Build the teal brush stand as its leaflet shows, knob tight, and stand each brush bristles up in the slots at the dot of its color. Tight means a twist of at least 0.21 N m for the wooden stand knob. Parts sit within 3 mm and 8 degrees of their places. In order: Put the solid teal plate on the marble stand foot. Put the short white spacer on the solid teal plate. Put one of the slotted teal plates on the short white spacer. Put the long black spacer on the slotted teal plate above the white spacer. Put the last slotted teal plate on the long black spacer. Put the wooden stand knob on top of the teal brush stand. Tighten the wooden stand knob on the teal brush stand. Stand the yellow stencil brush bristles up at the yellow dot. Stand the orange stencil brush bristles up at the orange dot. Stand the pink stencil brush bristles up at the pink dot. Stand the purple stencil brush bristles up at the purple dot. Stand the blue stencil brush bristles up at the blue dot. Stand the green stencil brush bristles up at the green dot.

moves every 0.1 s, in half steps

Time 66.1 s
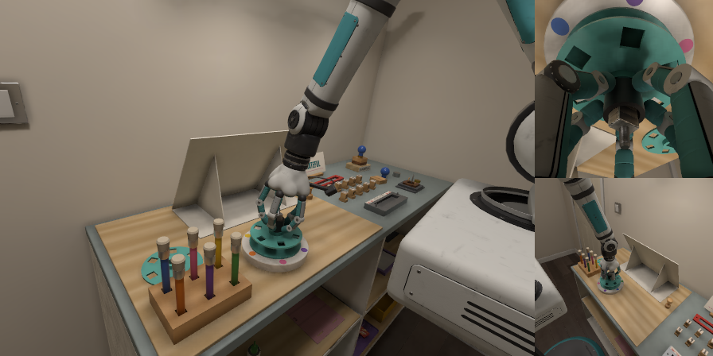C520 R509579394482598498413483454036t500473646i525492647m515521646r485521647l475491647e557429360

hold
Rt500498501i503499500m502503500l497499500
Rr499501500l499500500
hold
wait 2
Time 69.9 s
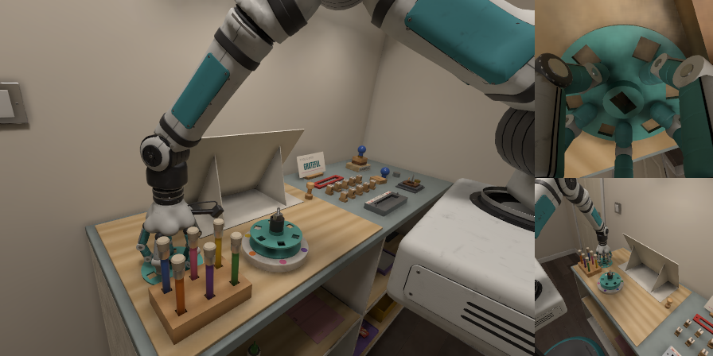C520 R450596374500600500433500426053t500465647i533489647m520528646r480528647l467489647e518460353

Rt500504500i496501500m498497500r502497500l503501500
Rt500506500i495502500m497496500r503496500l504502500
Rl504502500
Rt500506500i495502500m497496500r503496500l505502500
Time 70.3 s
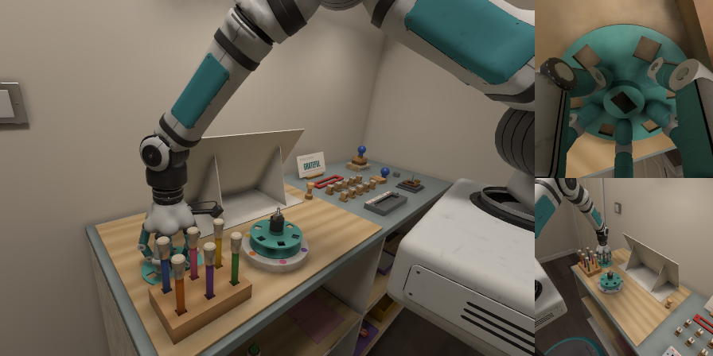C520 R450596375500600500433500426044t500470647i529491647m518525646r482525646l471491647e518460353

Rt500506500i495501500m497496500r503496500l505501500
Rt500506500i495501500m497496500r503496500l505501500
Rt500506500i495501500m497496500r503496500l505501500
Rt500500499i495502500m497496500r503496500l505502500
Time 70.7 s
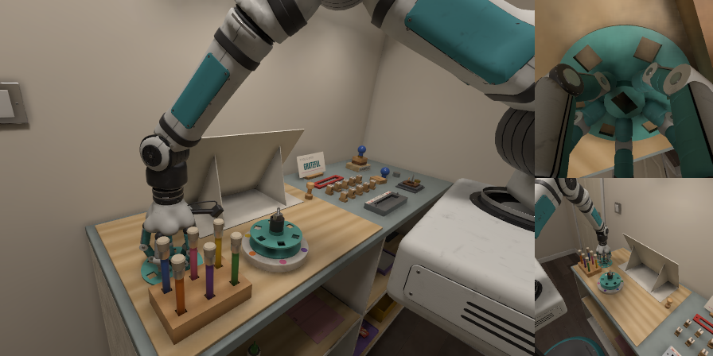C520 R450596375500600500433500426035t500475647i524492647m515521647r485521647l476492647e518460353

Rt500499499i495502500m500500499r500500499l505502500
R504502499t500507497i493503497m495493497r505494497l507502497
Rt500518492i480507488m487483489r513483489l520507488
Rt500526486i469510478m480473479r520473479l531510478
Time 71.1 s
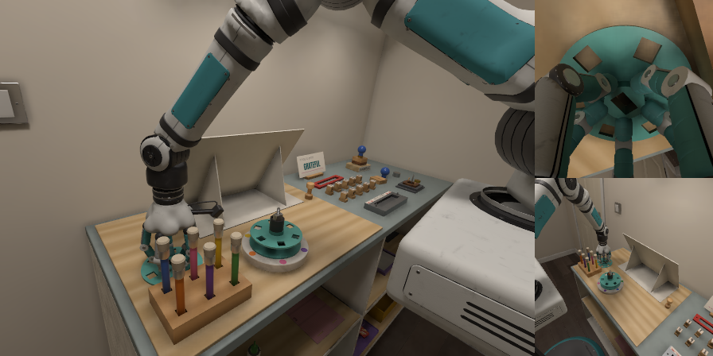C520 R450596375500600500433500426032t500477646i522493646m514520646r485520646l478493646e518460353

Rt500527484i466511475m479471475r522471475l534510475
Ri467510476m479471476
Rl533509476
Rt500525485
hold
R502490500
R502474500
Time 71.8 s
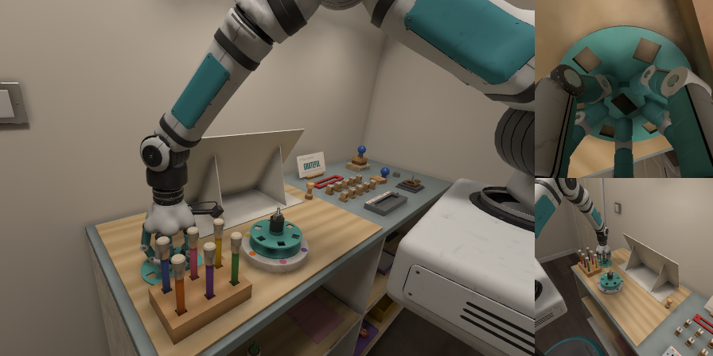C520 R450596374500600500433500426031t500478646i521493646m515519646r486519646l478494646e518459353

R504448499500502502500
R504424501m478473477r521471476
R502406501500504500500
R504396499
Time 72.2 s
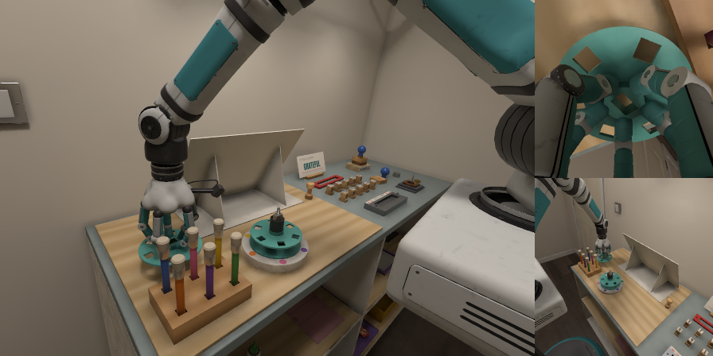C520 R450581375499600500431500427031t500478646i521493646m514519646r485519646l478493646e524450351

R508394500500504500500
R516398504500506500500
R532412511r522472476l534508476
R552430518498504499500
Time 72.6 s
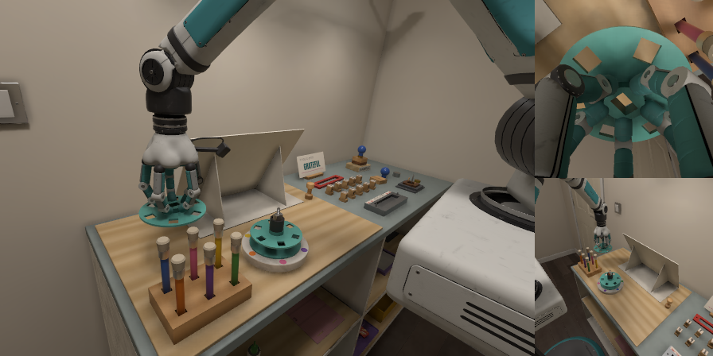C520 R454559375499600501429500429031t500478646i521493646m514519646r485519646l478493646e535439348

R570452524
R585474528500504500500
R595494532502504500500
R599508533500504498500
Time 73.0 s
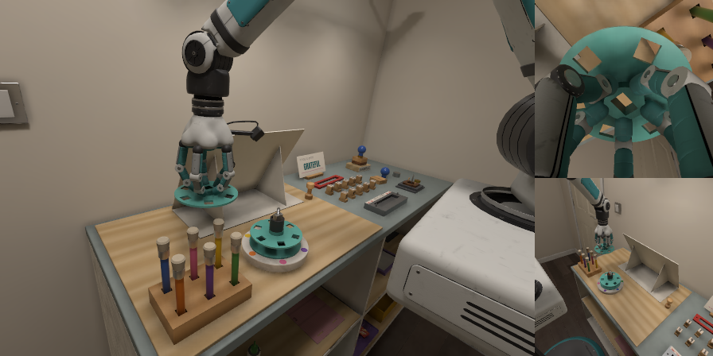C520 R471553382499600500427500432031t500478646i521493646m514519646r486519646l478493646e548430348

R601514532500504498500
R601516534500504500500
R601514534500504500500
R601514532502506500500
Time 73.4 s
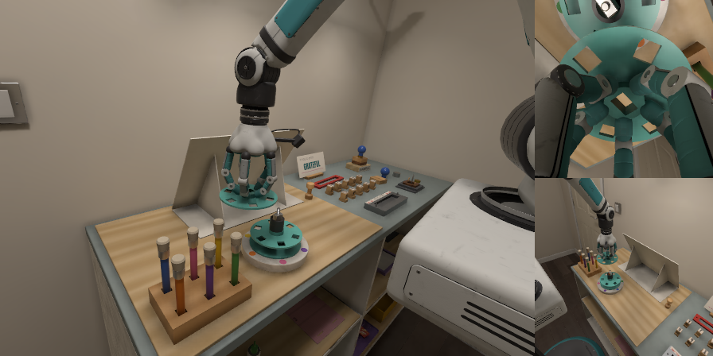C520 R494556389499600499425499434031t500478646i521493646m514519646r486519646l478493646e559426350

R589518527
R569522522500502498500m477473477l534507476
R545526514500502498500
R520526507
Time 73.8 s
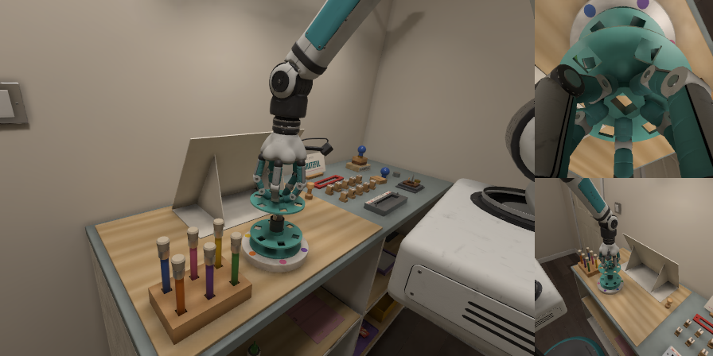C520 R509562394499600500423499436031t500478646i521493646m514520646r485519646l478493646e563424351

R507520502
R502508500
hold
hold
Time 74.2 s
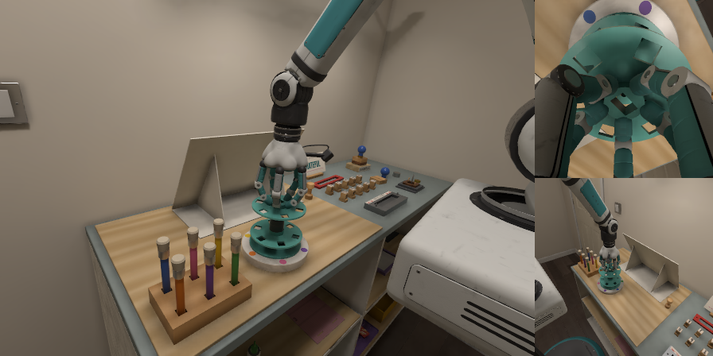C520 R509565394500600500423500436031t500478646i521493646m514520646r485519646l478493646e562425352

hold
R502500500
R502504500
R502506500
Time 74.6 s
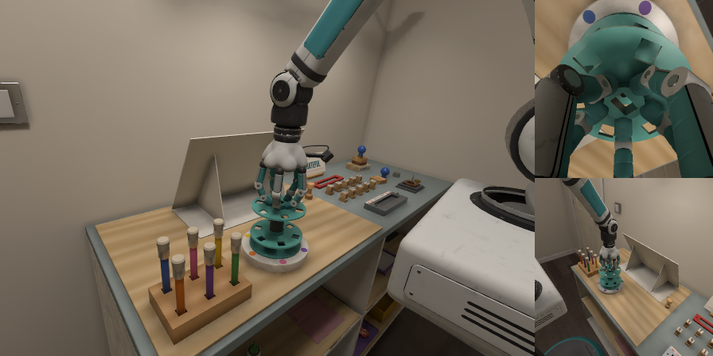C520 R509565394500600500423500436031t500478646i521493646m514520646r485519646l478493646e561425353

R502508501
R502508501
R502508500
R504508499
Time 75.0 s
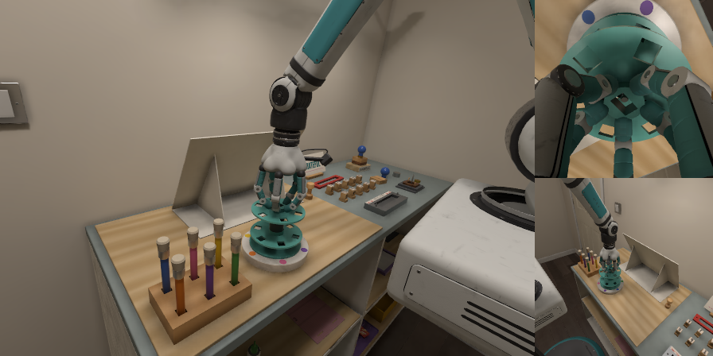C520 R509567395500600500423500436031t500478646i521493646m514520646r485519646l478493646e560426354

R504508499i468510477m477474477r523472476l534508475
R504508499
R502508500
R502508501
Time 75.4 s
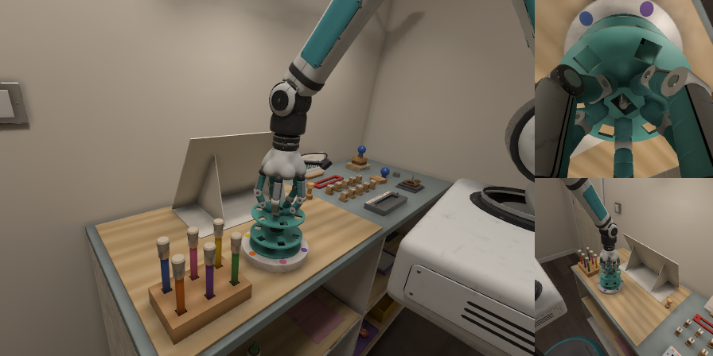C520 R509570394500600500423500436031t500478646i521493646m514520646r485519646l478493646e559427355

R502508501
R502510500
R504508499
R504506499
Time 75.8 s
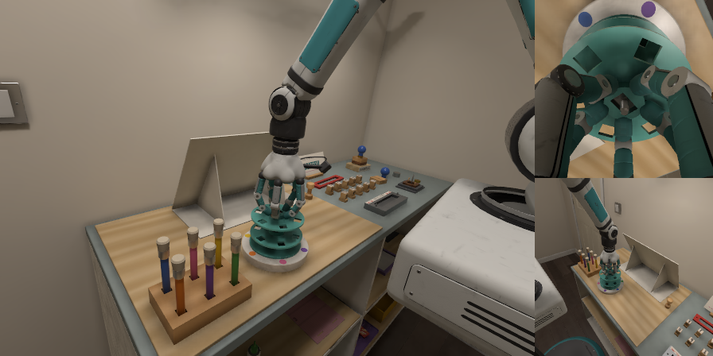C520 R509572395500600500423500436031t500478646i521493646m514520646r485519646l478493646e557428356

hold
R502500500
hold
hold
R502498500
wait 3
Rt500515492i479506488m485483488r515482488l523505487
Rt500503499i496501499m497497499r503497499l504501499
Rt500499500i501500500m500501500r500501500l499500500
hold
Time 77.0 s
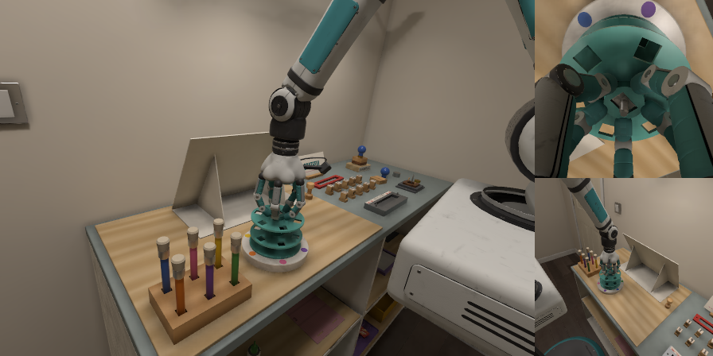C520 R509572394500600500423500436035t500476647i523493647m515521647r484521647l476492647e557428356

Rt500500499i500500499m500500499r500500499l500500499
Rt500500499i500500499m500500499r500500499l500500499
Rt500497500i503499500m502503500r498503500l497499500
Rt500494500i506498500m503504500r497504500l495498500
Rt500493500i506498500m503504500r498504500l495498500
Rt500494500i504499500m502502500l497499500
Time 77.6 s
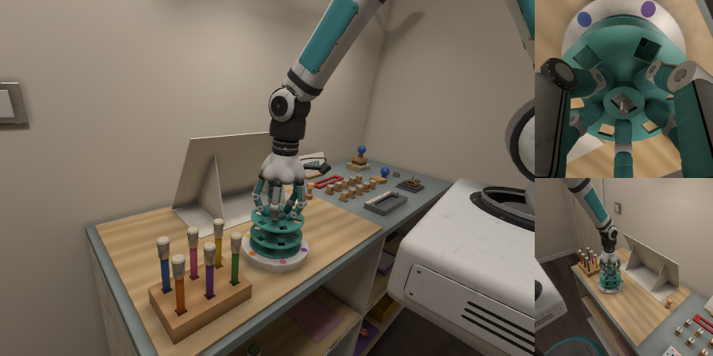C520 R509572394500600500423500436044t500470646i528491646m518525646r482524646l472491646e557428356

Rt500499500i501500500
Rt500499500
Rt500504499i494502498m497495498r504495498l506502498
Rt500509497i488504495m493490495r508490495l512504495
Rt500512495i485505493m490487493r510487493l516505493
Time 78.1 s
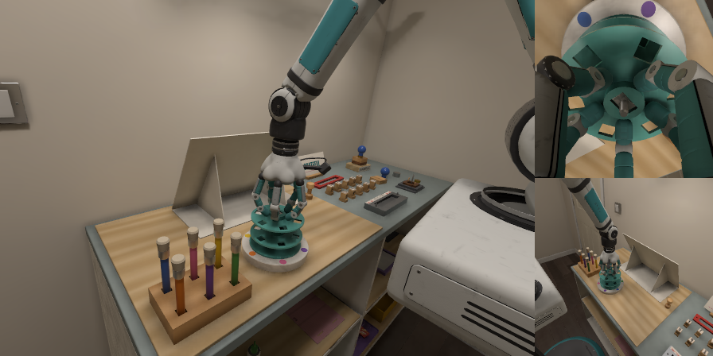C520 R509572394500600500423500436038t500472645i524492644m516521644r485521644l476492644e557428356

R504492501t500497501i505498502m503504502r497504502l495498502
R504472501t500494503i508497503m504507503r495506503l492498503
R505456505t500493504i509497504m505507504r495507504l491497504
R512448514500498500500t500497502i504499502m502503502r498503502l496499502
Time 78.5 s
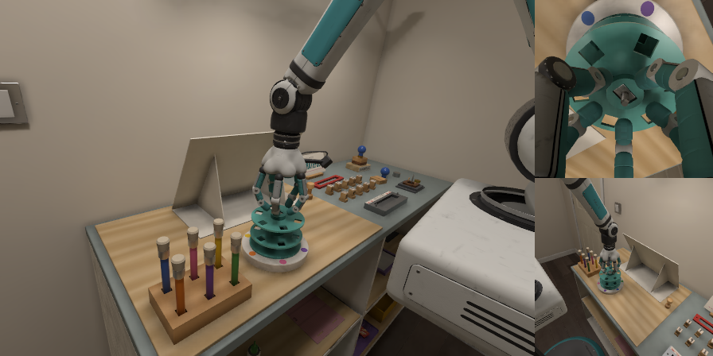C520 R509567395500600500423500436046t500469647i530490647m518525646r482525647l470491647e560426354

R521454534500496500500t500500499i500500501l499500500
R534476560500494500500t500501499i498500499m499499499r501499499l501500499
R543498582500492500500l501500499
R550506593500490500500i499500499
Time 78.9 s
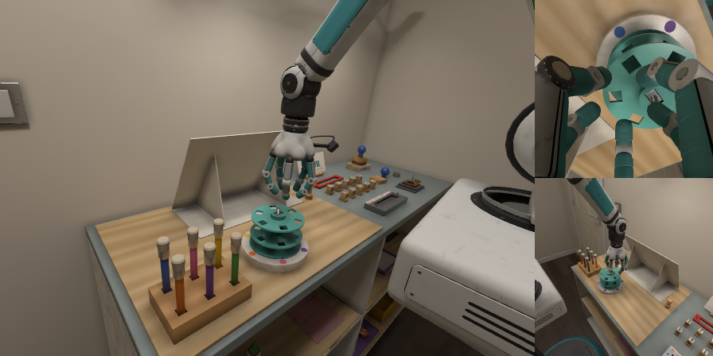C520 R516561407499600500426500433046t500469646i529490647m518525647r482525647l470490647e565425356

R553508596500490500500
R553508596500492502500
R553508596500492502500
R553508596502490500500
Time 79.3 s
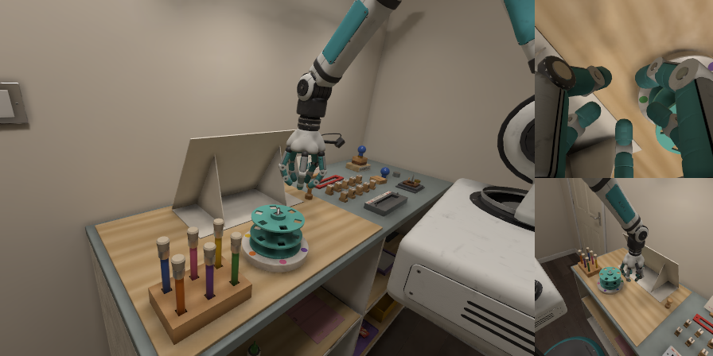C520 R527563429498600499431498428046t500469647i529490646m518525646r482525646l470490646e566429368

R553508596502490500500
R553508596502490500500
R553506596502490500500
R551506595502490500500
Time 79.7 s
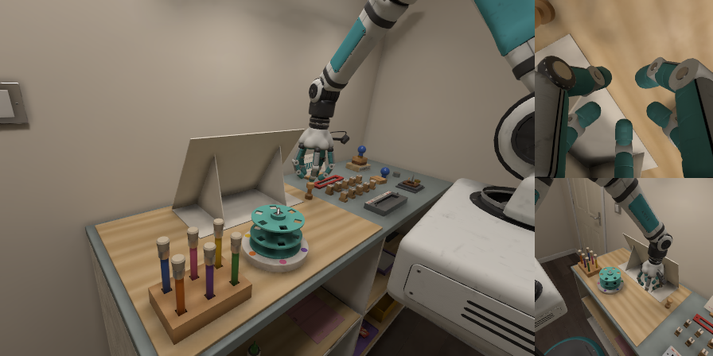C520 R538565451498600499437498422046t500469647i529490646m518525646r482525646l470490646e569436380

R551508595502492501500
R551508595500492502500
R551508595500490500500
R553508596502490500500
